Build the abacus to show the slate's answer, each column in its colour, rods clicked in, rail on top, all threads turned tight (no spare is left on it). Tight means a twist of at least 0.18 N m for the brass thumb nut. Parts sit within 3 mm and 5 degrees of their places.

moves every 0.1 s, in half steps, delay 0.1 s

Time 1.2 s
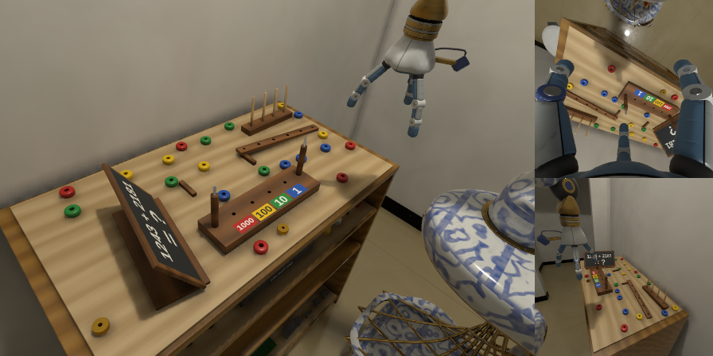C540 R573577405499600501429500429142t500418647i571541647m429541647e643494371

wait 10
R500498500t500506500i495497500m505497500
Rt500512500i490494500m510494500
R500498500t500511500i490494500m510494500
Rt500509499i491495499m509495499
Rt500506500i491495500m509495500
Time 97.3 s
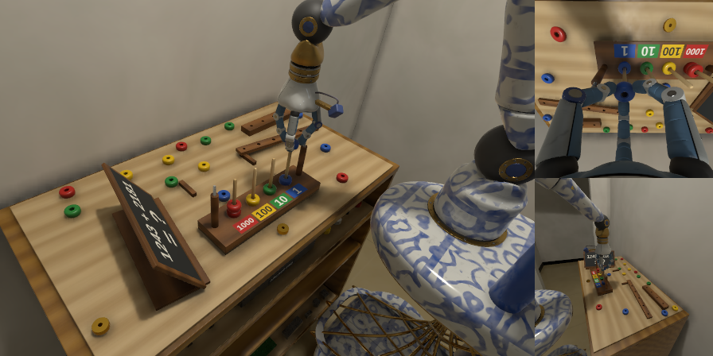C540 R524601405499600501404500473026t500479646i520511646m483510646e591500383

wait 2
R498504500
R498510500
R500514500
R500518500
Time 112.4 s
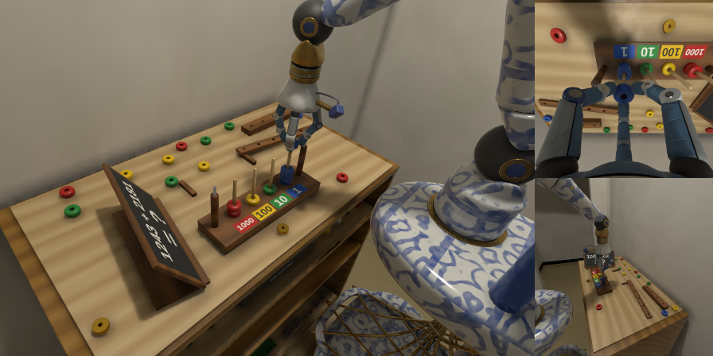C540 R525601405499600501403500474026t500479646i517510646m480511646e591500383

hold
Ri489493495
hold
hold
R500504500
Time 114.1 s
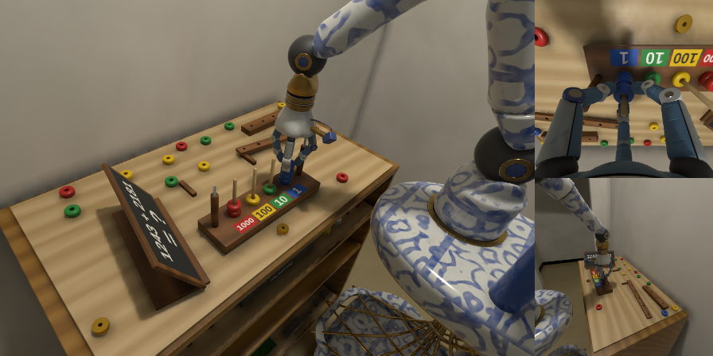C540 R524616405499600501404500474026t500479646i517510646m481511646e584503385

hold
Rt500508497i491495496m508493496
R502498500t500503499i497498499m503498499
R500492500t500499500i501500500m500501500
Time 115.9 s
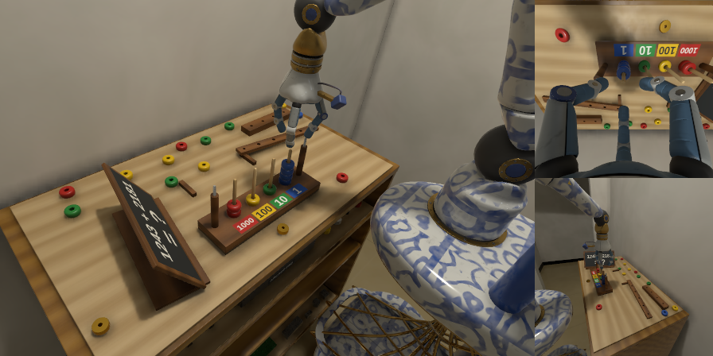C540 R524596405499600501403499474051t500466646i529517647m471517646e593499382

B499520500
B499525501
B499530501
B499534501
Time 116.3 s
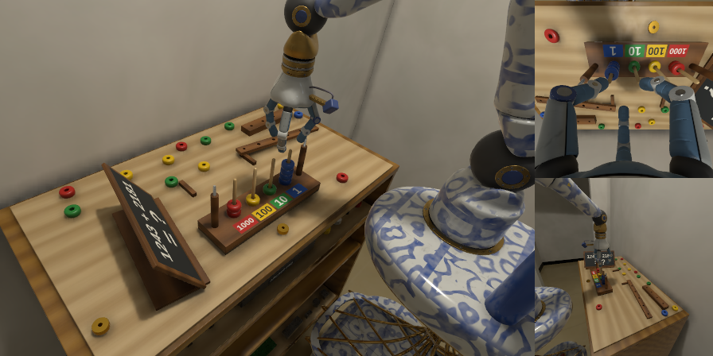C540 R517596397499600501404499474051t500466646i529517647m471517646e585499373

B498539500
B498542501
B498545501
B498547501
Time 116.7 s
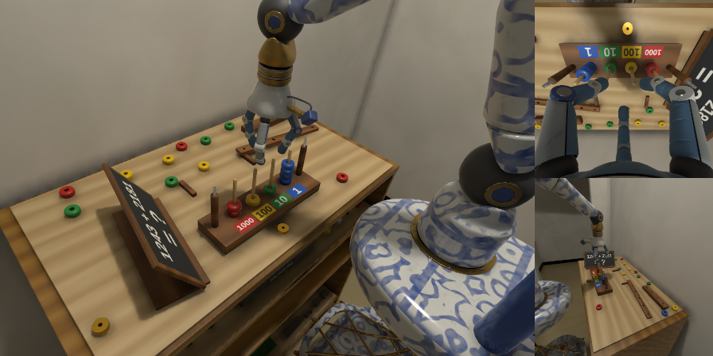C540 R507596386499600501404499474051t500466646i529517647m471517646e576499363

B498549500
B498550501
B498550501
B498550501
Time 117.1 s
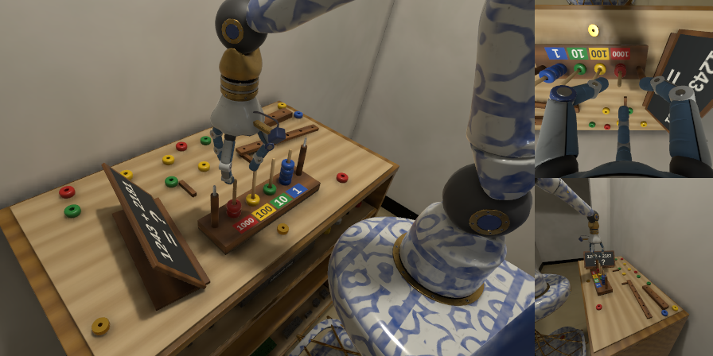C540 R493596370499600501404499473051t500466646i529517647m471517646e562499347

B498549501
B498547501
B498544501
B498541500
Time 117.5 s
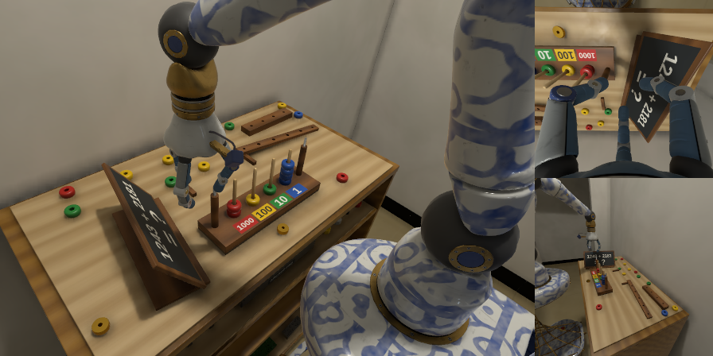C540 R477596352499600501404500473051t500466646i529517647m471517646e544499328

B499538500
B499534501
B499529501
B499524500
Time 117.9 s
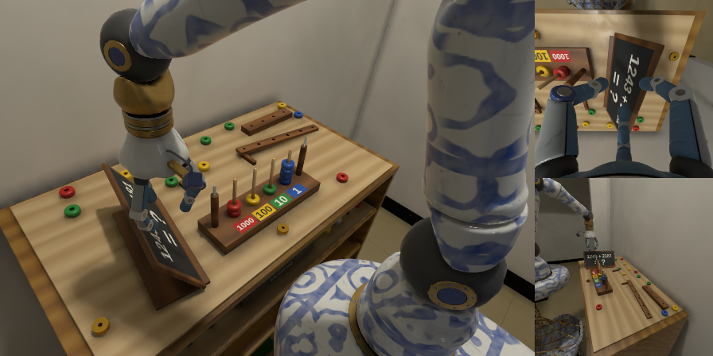C540 R466597339499600501404500473051t500466646i529517647m471517646e534499317

B499519500
B499513500
B500507500
hold
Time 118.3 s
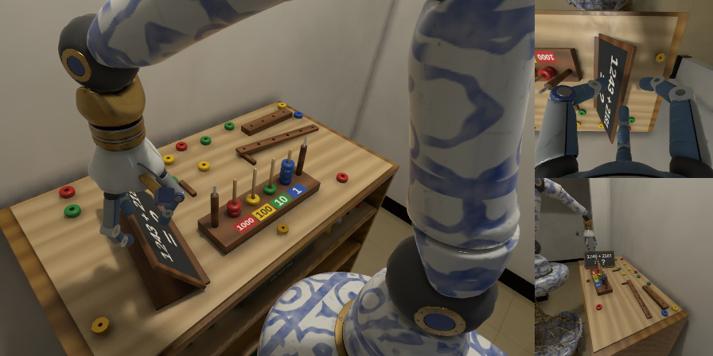C540 R461597334499600501404500473051t500466646i529517647m471517646e530499312

hold
hold
hold
hold
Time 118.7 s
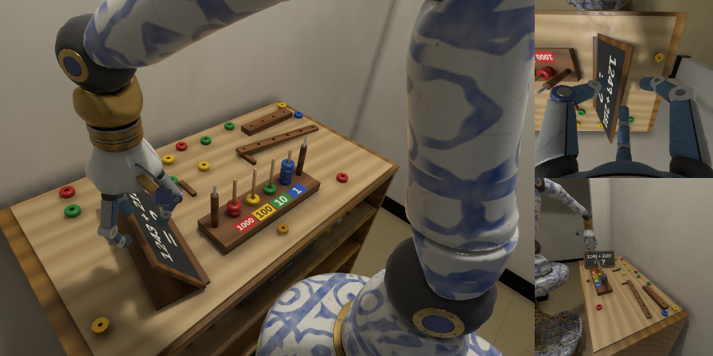C540 R461596334499600501404500473051t500466646i529517647m471517646e530499312

R527498523
R557496547
R582492569
R595492582
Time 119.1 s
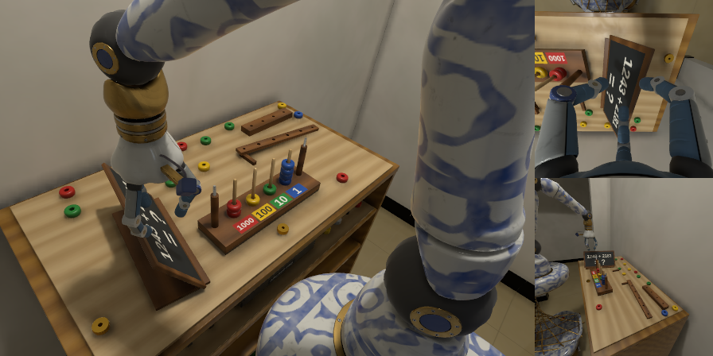C540 R469596341499600501404499473051t500466646i529517647m471517646e534498312

R603494589
R607494590
R607494590
R604496588
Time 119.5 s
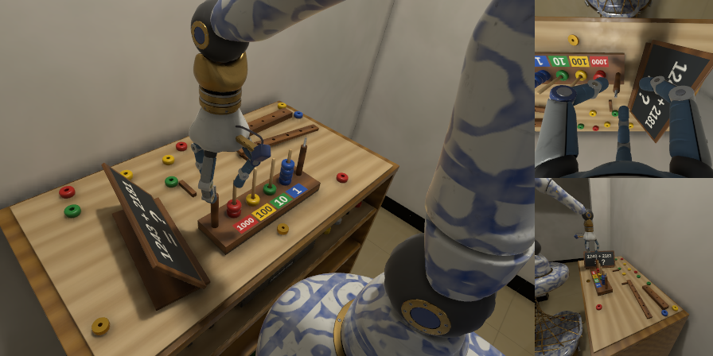C540 R491595360499600500404499473052t500466646i529517647m471517646e544496312

R604500588
R607502590
R607506590
R607510590502502500500
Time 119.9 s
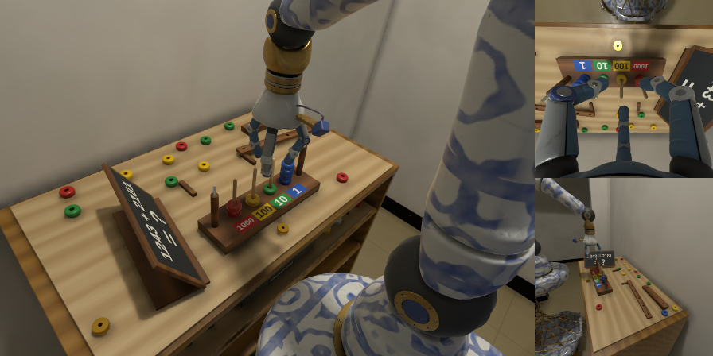C540 R517595381499600500404499473052t500466646i529517647m470517646e548496316

R605518590
R604526588
R602540587
R597552582
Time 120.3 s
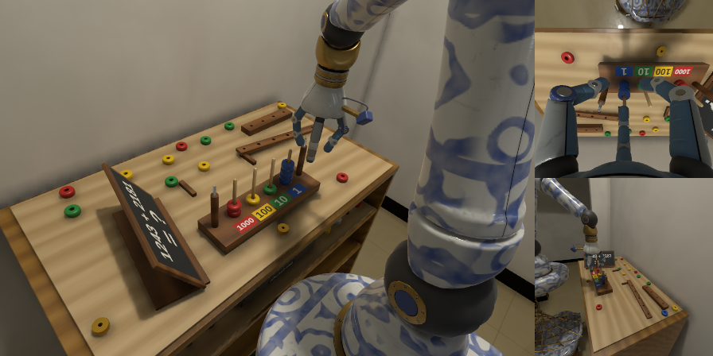C540 R537600398498600500404498473052t500466646i529517647m470517646e546498325

R590570577e489542592
R584584570
R572590560
R562588550
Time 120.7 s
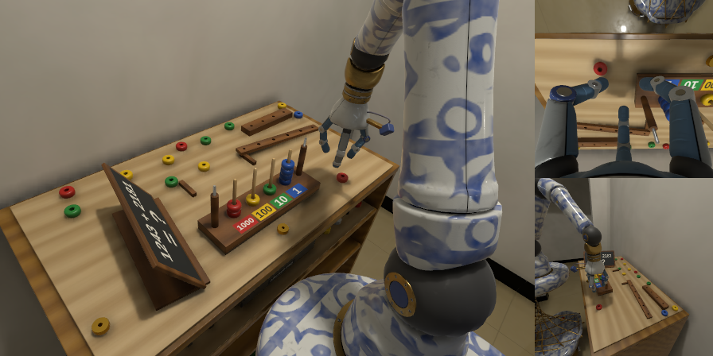C540 R558618415499600500404499473052t500466646i529517647m470517646e545510350

R542568536
R525546521
R510522510
R503506504
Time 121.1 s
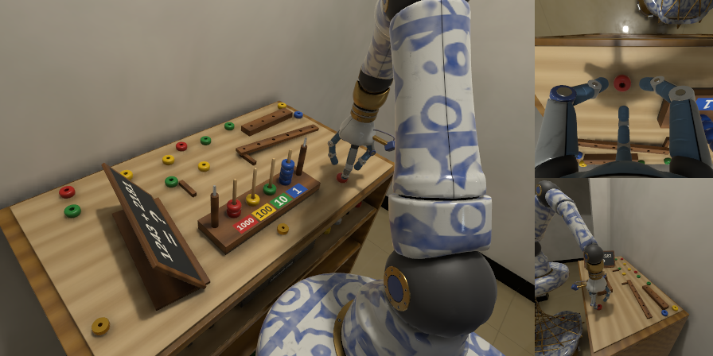C540 R564628420499600500404499474052t500466646i529517647m470517646e548516359

hold
hold
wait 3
R498516500t500505500i496497500m504498500
R498530502
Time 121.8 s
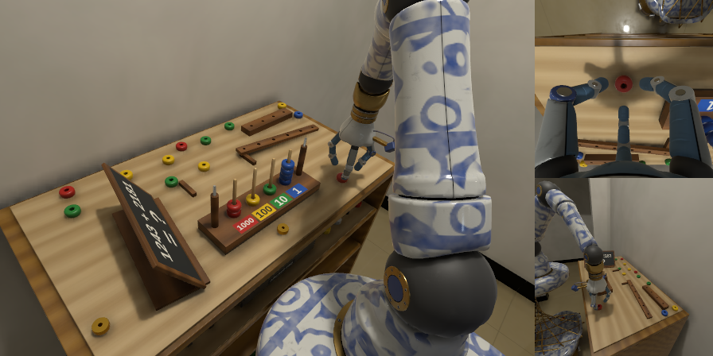C540 R564629421499600501404500473051t500467646i529517647m471517646e548517360

R498532502t500505500i496497500m504498500
R500526500t500505500i496498500m504498500
R502518498t500505500i496498500m504498500
R500508500t500505500i496498500m504498500
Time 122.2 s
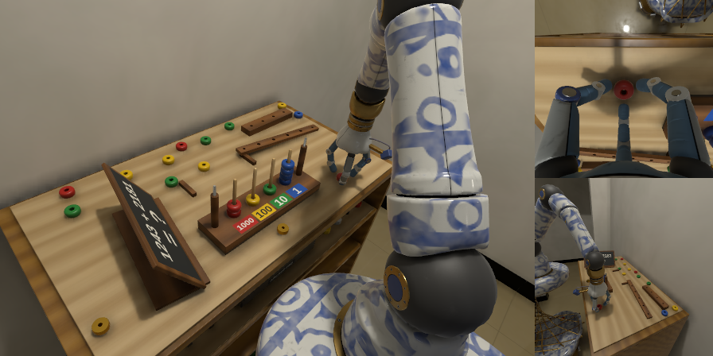C540 R564635421499600501404499473040t500473646i524514647m475514646e548519362

Rt500505500i496498500m504498500
R500500500t500504500i496498500m504498500
Rt500505500i496498500m504498500
R500500500t500501500i499499500m501500500
